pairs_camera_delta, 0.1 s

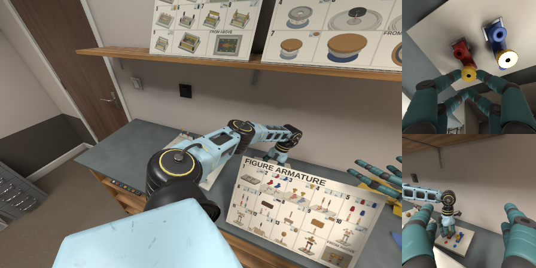R 513 95 388, -10 -55 83, 100 -6 8, 112, tips 19 -66 131, 19 66 131, -19 66 131, -19 -66 131. L 358 185 705, -16 84 51, 72 45 -52, 19, tips 19 17 130, 19 -18 131, -19 -6 130, -19 4 130. Base. Head 72 38. Camera 654, 0 -78 -62

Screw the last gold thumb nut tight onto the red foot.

R: position x=+0 y=+0 z=+0 thumb thumb_x=+0 thumb_y=+0 thumb_z=+0 index index_x=+0 index_y=+0 index_z=+0 middle middle_x=+0 middle_y=+0 middle_z=+0 ring ring_x=+0 ring_y=+0 ring_z=+0 | L: position x=-4 y=-7 z=+7 rotation rx=+0.5 ry=+28.5 rz=+22.0 grip=-15 thumb thumb_x=+0 thumb_y=-21 thumb_z=-10 index index_x=+0 index_y=+35 index_z=-20 middle middle_x=+0 middle_y=+31 middle_z=-21 ring ring_x=+0 ring_y=-31 ring_z=-22 | base forward=+0 left=+0 turn_left=+0.0
